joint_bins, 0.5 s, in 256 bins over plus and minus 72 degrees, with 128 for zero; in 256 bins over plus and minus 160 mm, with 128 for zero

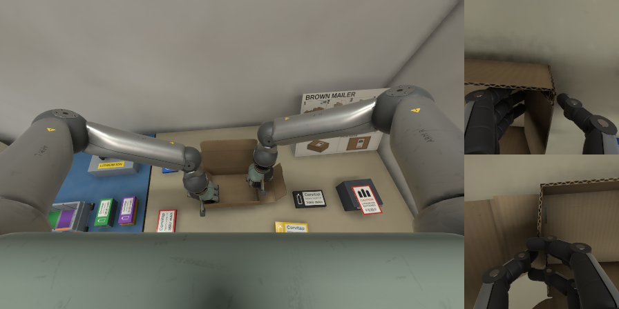R joints 76 22 -118 98 -60 -18 71, 418 -110 64, 0 -2 -100, -6 100 -2, 15, tips 0 -14 145, 23 -10 130, 0 18 147, -23 -13 129. L joints 67 27 -118 106 -56 -35 78, 367 114 35, 11 0 -99, -6 100 0, 45, tips 0 32 145, 23 -32 147, 0 -31 147, -23 -30 146. Torso joints 904. Base. Head 0 60. Camera 120 0 813, 50 0 -87, 0 -100 0

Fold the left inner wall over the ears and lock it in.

128 128 128 128 128 128 128 31 128 128 128 128 128 128 128 128 128 128 128 128 128 128 128 128 129 127 127 89 128 128 128 128 131 128 128 128 127 128 128 128 128 128 128 128 128 128
